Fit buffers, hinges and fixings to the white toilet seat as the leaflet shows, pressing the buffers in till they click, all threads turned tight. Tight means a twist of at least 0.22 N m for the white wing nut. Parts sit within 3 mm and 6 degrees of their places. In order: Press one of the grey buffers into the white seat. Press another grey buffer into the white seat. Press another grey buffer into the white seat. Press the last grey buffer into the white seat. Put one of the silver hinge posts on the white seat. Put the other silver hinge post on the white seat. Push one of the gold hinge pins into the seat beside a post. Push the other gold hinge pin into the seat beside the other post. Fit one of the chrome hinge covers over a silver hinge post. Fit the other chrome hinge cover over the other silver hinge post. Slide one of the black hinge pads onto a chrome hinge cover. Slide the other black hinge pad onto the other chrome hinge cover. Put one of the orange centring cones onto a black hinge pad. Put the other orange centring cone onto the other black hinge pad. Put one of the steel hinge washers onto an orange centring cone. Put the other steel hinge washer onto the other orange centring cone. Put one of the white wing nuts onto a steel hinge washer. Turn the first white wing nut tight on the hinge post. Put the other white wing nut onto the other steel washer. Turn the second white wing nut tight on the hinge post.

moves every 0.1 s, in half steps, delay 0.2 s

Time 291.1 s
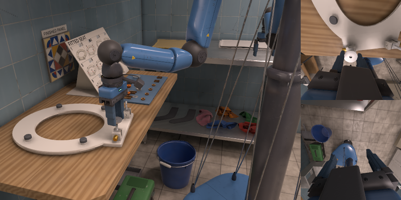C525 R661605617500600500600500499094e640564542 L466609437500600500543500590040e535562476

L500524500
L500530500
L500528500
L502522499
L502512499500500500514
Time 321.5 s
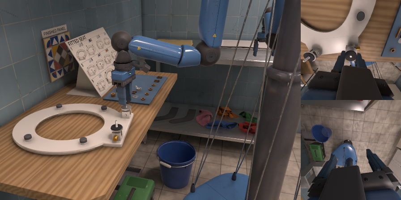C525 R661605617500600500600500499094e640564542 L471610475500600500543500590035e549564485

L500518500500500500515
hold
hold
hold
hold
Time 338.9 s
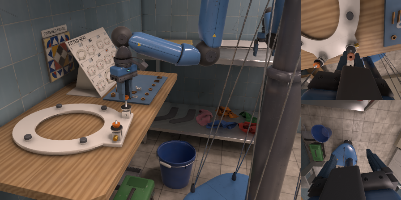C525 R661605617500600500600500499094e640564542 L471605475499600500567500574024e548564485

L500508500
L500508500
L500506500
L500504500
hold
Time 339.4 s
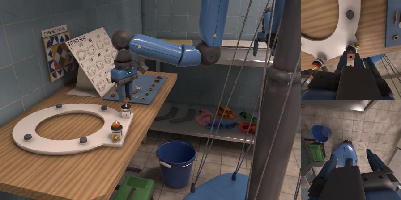C525 R661605617500600500600500499094e640564542 L471608475500600500567500574024e549564485

hold
hold
L500512500
L500524500
L500522500
L500514500500500500514
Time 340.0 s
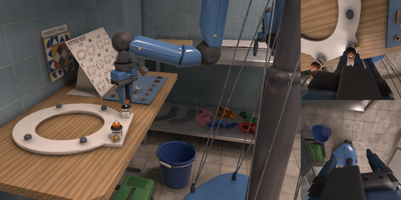C525 R661605617500600500600500499094e640564542 L471611475500600500567500574024e549564485

hold
hold
hold
hold
hold
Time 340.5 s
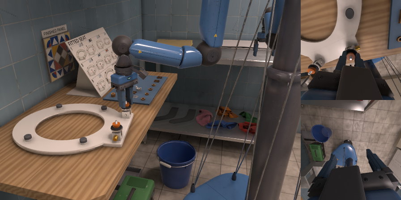C525 R661605617500600500600500499094e640564542 L471613475500600500567500574039e550564485

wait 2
L501476502
L501456508500502500506
L502464523500514500500
L504482537500528500500
L505496545500534500500
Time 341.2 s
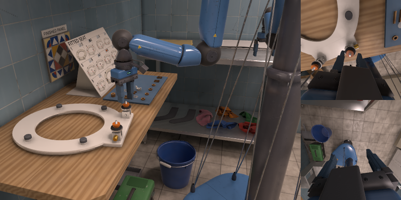C525 R661605616500600500600500499094e640564542 L471606478499600500570500571045e549564485

L507504551500536500500
L506510553500536500500
L506514553500536500500
L505516551502536499500
L505518551502534499500
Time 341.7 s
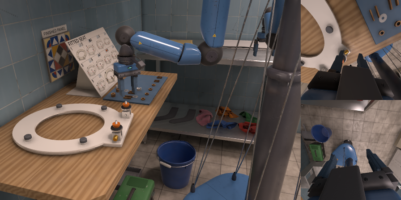C525 R661605617500600500600500499094e640564542 L473608493499600500592501540044e551564485

L505518551500534500500
L506518553500536500500
L506518553500536500500
L505518551500536500500
L505520551502536499500
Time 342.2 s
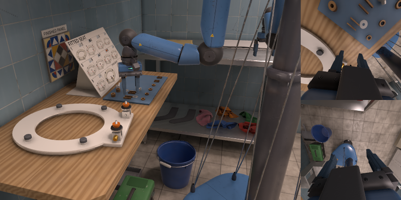C525 R661605617500600500600500499094e640564542 L474613506500600500600500510044e551564485

L506520553502534499500
L506520553500534500500
L505518551500536500500
L506518549503534501500
L507516544502530499500
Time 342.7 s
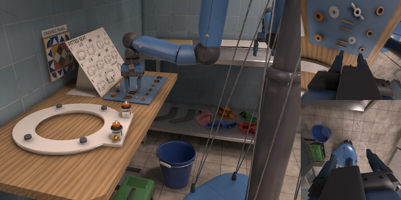C525 R661605616500600500600500499094e640564542 L476619521500600499597500475044e548564487

L502512531500522500500
L500506519500512500500
L501504510500506500500
hold
hold
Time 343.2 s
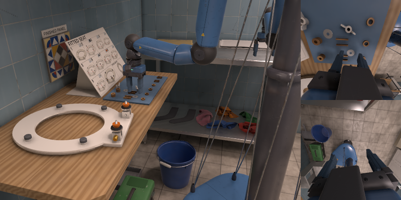C525 R661605617500600500600500499094e640564542 L477622529500600500591500458044e546564489

hold
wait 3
L501512502
L503526501
L502526499
L500518500
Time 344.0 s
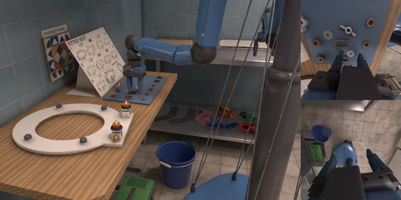C525 R661605617500600500600500499094e640564542 L477624529500600500591500458044e546564489

L500510500
hold
hold
L500498500500502500460
L500498500500502500460
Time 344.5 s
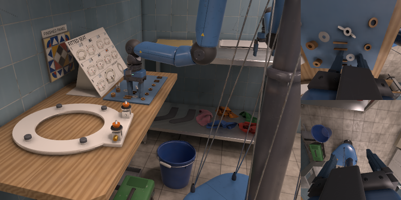C525 R661605617500600500600500499094e640564542 L477627529500600500591500458044e546564489

L500500500502500499460
hold
hold
L500498500500500500465
hold
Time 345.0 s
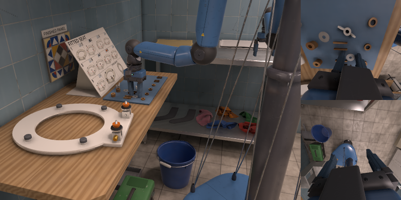C525 R661605617500600500600500499094e640564542 L477627529500600500591500458026e546564489

L500500500
L500496500
L501478496
L499458484500498500500
L494454453498488501500
L491458425498480501500
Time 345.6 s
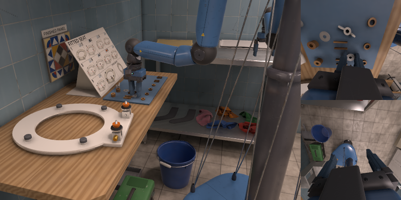C525 R661605617500600500600500499094e640564542 L477624528500600500591500458025e547564488

L490462410500476500500
L490464404500476500500
L489464402500476500500
L489466402497476499500
L487466403497476499500
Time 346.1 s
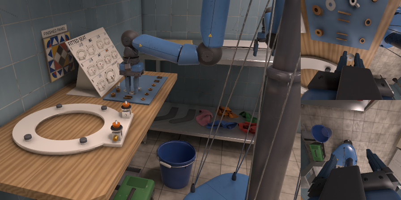C525 R661605616500600500600500499094e640564542 L474612506499600501597501476025e551564485

L487468403498476501500
L488478398498476501500
L487486396497476499500
L487494396499476498500
L485502397500474500500
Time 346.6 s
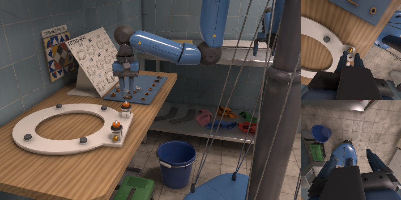C525 R661605617500600500600500499094e640564542 L471605479500600501600500500025e548564485

L485506397498474501500
L487506396498476501500
L487506403498476501500
L489506415497478499500
L492504439497486499500
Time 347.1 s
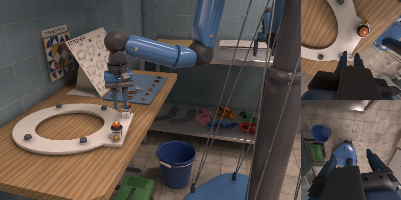C525 R661605617500600500600500499094e640564542 L467605451499600501597500523025e539563480

L494502466498492501500
L499500484
L499500492500498500500
hold
hold
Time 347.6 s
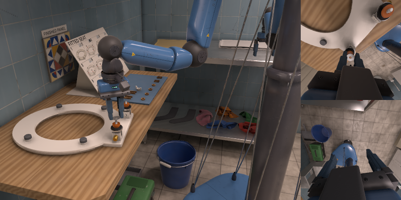C525 R661605616500600500600500499094e640564542 L466606439500600500594500533025e535562476

hold
hold
hold
L500504500
L498508501
L498510501
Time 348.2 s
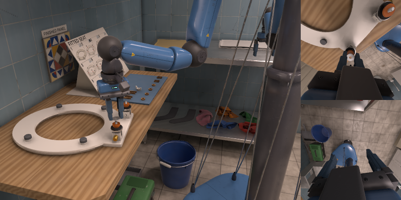C525 R661605616500600500600500499094e640564542 L466606438500600500594500533025e535562476

L498508501
L500508500
L500508500
hold
hold
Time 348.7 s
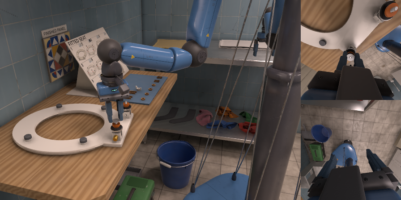C525 R661605616500600500600500499094e640564542 L465609438500600500594500533025e535562476

hold
L500506500
L500512500500500500515
hold
hold
hold
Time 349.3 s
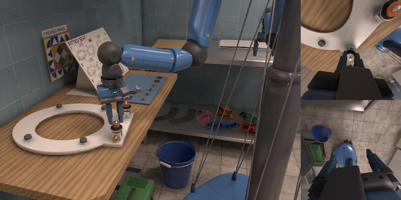C525 R661605616500600500600500499094e640564542 L465611438500600500594500533025e535562476

hold
hold
hold
hold
L501480508500498500504
L501462521500494500500
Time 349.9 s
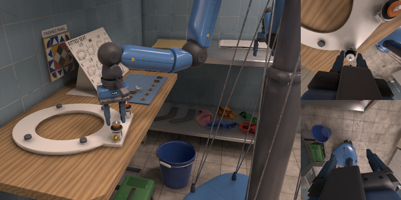C525 R661605616500600500600500499094e640564542 L465611439500600500594500533040e535563476

L500472555500486500500
L499490587500480500500
L498498602500476500500
L497500607502474499500
L497500607502474499500
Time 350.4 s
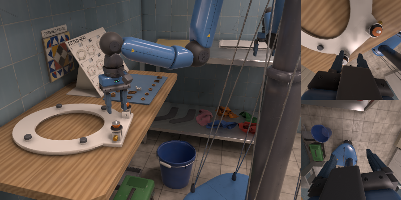C525 R661605616500600500600500499094e640564542 L465605456500600499588501547044e539564481

L498500604502474499500
L498502604501474502500
L499506606501474502500
L498514604502474499500
L498520602502474499500
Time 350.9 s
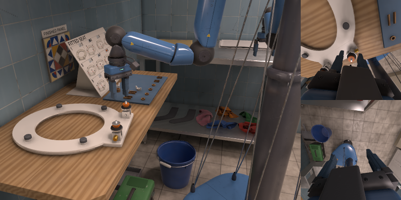C525 R661605616500600500600500499094e640564542 L465606486499600499574501568044e543564485

L496524603502474499500
L496524605502474499500
L496524605503474501500
L496524603503474501500
L496524603502474499500
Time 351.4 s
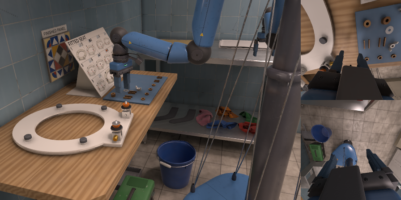C525 R661605617500600500600500499094e640564542 L465612515500600499555501584044e540564489

L498524602502474499500
L498522598503476501500
L497520588501480502500
L497514565500484500500
L497508539502490499500
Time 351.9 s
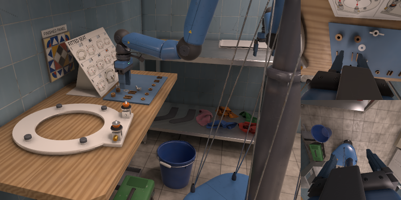C525 R661605617500600500600500499094e640564542 L464619542500600499534501594044e532561498

L498504520
L501502508502498499500
hold
hold
hold
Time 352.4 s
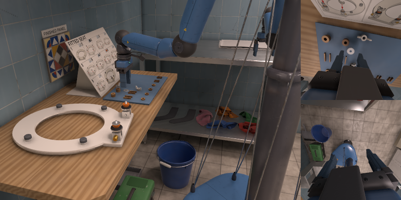C525 R661605616500600500600500499094e640564542 L464620548500600500529500596044e529560501

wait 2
L497516499
L497532499
L497532499
L498524501
L500512500
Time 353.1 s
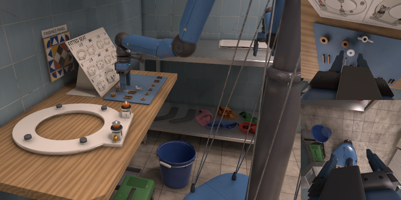C525 R661605616500600500600500499094e640564542 L464625547500600500529500596044e529560501

hold
hold
L500500500500500500460
L500500500500500500460
L500500500500500500460
hold
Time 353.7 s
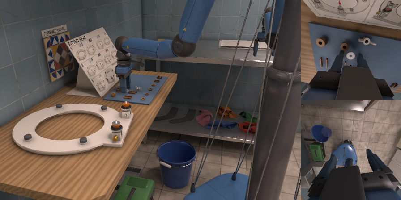C525 R661605616500600500600500499094e640564542 L464627548500600500529500596044e529560501

L500500500500500500460
L500500500500500500472
L499496498
L500476494
L503456484
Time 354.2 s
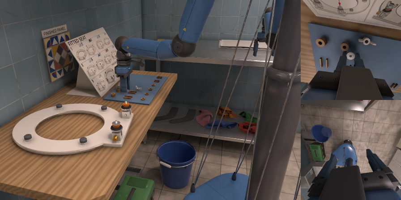C525 R661605617500600500600500499094e640564542 L464627547500600500529500596027e529560501

L505454454
L508460419
L510466401
L511470397
L511472397498500501500
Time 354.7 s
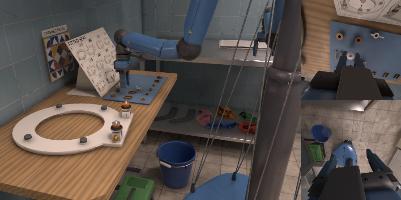C525 R661605617500600500600500499094e640564542 L465616532500600501529499596027e536563494

L511474397
L510476395
L510476395
L510476395
L510480395
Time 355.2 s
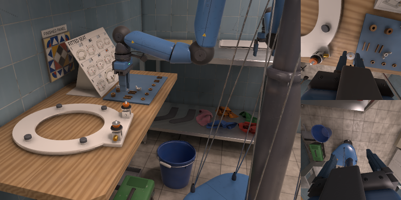C525 R661605617500600500600500499094e640564542 L468608503500600501529499596027e545564487

L509488399
L507496411
L505502437
L504504463
L502504480
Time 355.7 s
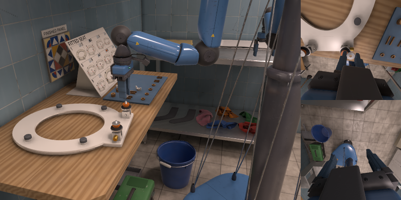C525 R661605616500600500600500499094e640564542 L470605477500600501529500596027e548564485

L501504491
hold
hold
hold
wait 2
L502502499
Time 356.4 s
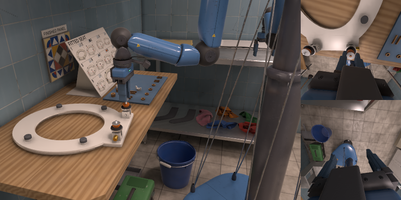C525 R661605616500600500600500499094e640564542 L470606476500600500529500596027e548564485

L504506499
L504510499
L502510499
L500508500
L500506500
hold
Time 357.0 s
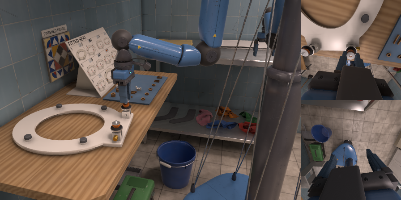C525 R661605616500600500600500499094e640564542 L471608475500600500529500596027e549564485

hold
L500500500
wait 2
L500506500
L500512500500500500513
hold
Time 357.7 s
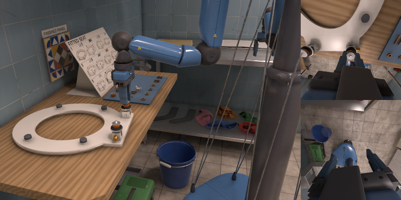C525 R661605617500600500600500499094e640564542 L471610475500600500529500596027e549564485

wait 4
L500500500
hold
hold
L501480508500500500485
L503464520500502500500
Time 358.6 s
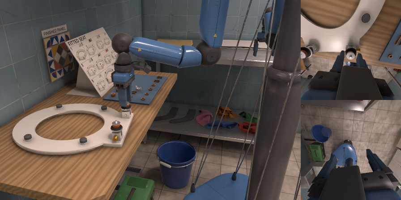C525 R661605617500600500600500499094e640564542 L471611475500600500529500596040e549564485

L506474553500506500500
L511496585500510500500
L511510600500510500500
L513516604502510499500
L513520604502512499500
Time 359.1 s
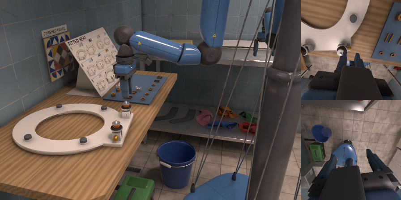C525 R661605616500600500600500499094e640564542 L472606490500600500534501594025e551564485

L512520602502512499500
L512522602502510499500
L512524602502510499500
L512524602502510499500
L511524600501510502500
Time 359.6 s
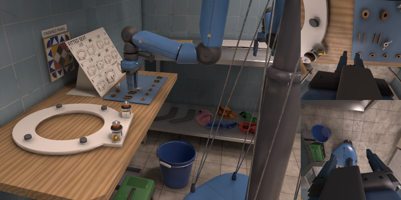C525 R661605616500600500600500499094e640564542 L476612518500600500543500590025e548564487

L510522596501510502500
L509520586502510499500
L506516559
L504510535502504499500
L502504518
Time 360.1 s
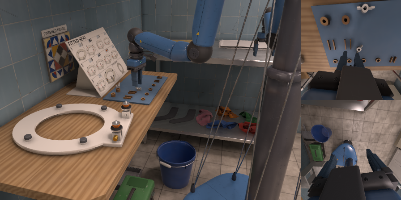C525 R661605617500600500600500499094e640564542 L479618544500600499552501586025e541563494

L501500508
hold
hold
hold
hold
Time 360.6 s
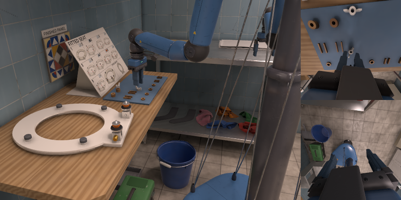C525 R661605617500600500600500499094e640564542 L480619547500600500553500585025e540563495

L500500500
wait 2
L500518500500498500500
L500536500500496500500
L500536500
L500526500500498500500
L500514500
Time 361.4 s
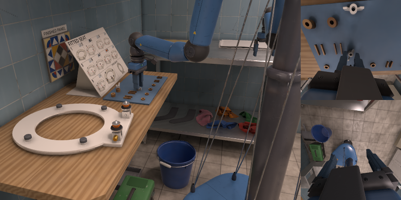C525 R661605617500600500600500499094e640564542 L480625547500600500551500586025e540563495

hold
hold
L500498500500500500475
hold
L500500500
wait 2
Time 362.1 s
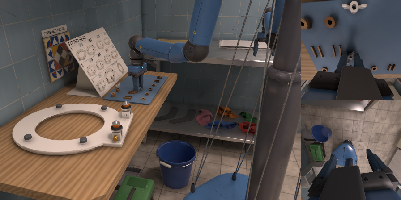C525 R661605617500600500600500499094e640564542 L480626547500600500551500586021e540563495

hold
L501496497
L500478494
L498460488500496500500
L497460467500484500500
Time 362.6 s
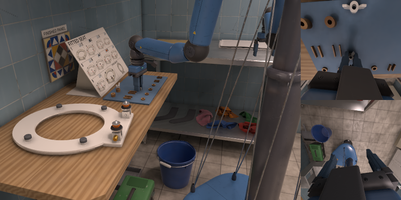C525 R661605617500600500600500499094e640564542 L480625547500600500551500586016e541563495

L494470445500472500500
L493478431500466500500
L491480427500464500500
L491480425498466501500
L491480425498466501500
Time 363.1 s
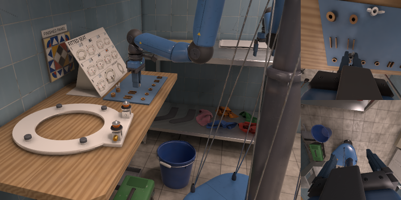C525 R661605617500600500600500499094e640564542 L478617534500600501530499595016e546564489

L493482426500464500500
L491482427500464500500
L491480425497466499500
L491480425497466499500
L493480424500464500500
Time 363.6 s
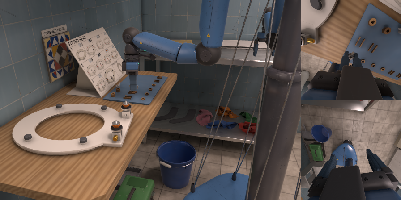C525 R661605617500600500600500499094e640564542 L476611513500600501496499600016e550564486

L491482427500464500500
L491482427498466501500
L491480425498466501500
L491482425500464500500
L491486425499464498500
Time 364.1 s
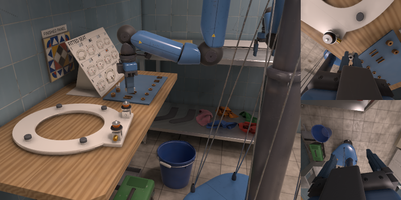C525 R661605617500600500600500499094e640564542 L473605490499600501460499592016e551564485

L491494425497466499500
L491498427498464501500
L491500427498464501500
L491502427500466500500
L491502425500466500500
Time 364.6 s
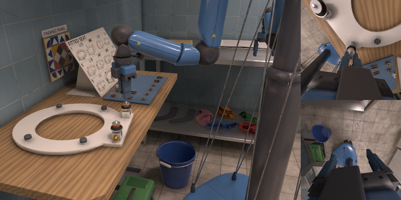C525 R661605616500600500600500499094e640564542 L470604471500600501433499574016e546564484

L493504424498464501500
L491504427498464501500
L491504427500466500500
L493504431500468500500
L494504439497470499500
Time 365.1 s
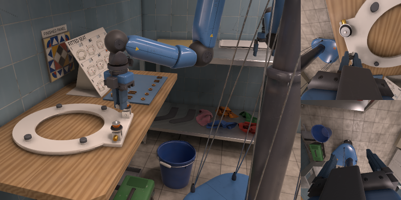C525 R661605616500600500600500499094e640564542 L468605450499600501412499548016e539563480

L495502455497480499500
L495500474500488500500
L498500488
L500498494500498500500
hold
